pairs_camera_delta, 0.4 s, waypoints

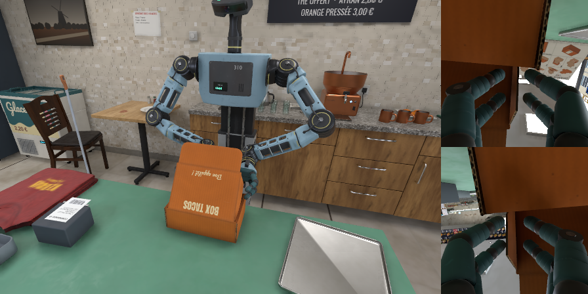R -136 124 838, -33 53 -78, 94 8 -35, 23, tips 18 -20 131, 19 20 131, -19 20 131, -19 -20 131. L 72 154 783, -24 55 -80, 97 19 -17, 24, tips 18 20 131, 19 -20 131, -19 -20 131, -19 20 131. Base. Camera 1364, 2 -91 -41

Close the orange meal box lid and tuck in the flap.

R: position x=+13 y=-20 z=+30 thumb thumb_x=+0 thumb_y=-1 thumb_z=+0 index index_x=+0 index_y=+0 index_z=+0 middle middle_x=+0 middle_y=-1 middle_z=+0 ring ring_x=+0 ring_y=+0 ring_z=+0 | L: position x=+10 y=-21 z=+30 rotation rx=+0.0 ry=+0.0 rz=+0.1 thumb thumb_x=+0 thumb_y=+1 thumb_z=+0 index index_x=+0 index_y=+0 index_z=+0 middle middle_x=+0 middle_y=+0 middle_z=+0 ring ring_x=+0 ring_y=+0 ring_z=+0 | base forward=+0 left=+0 turn_left=+0.0
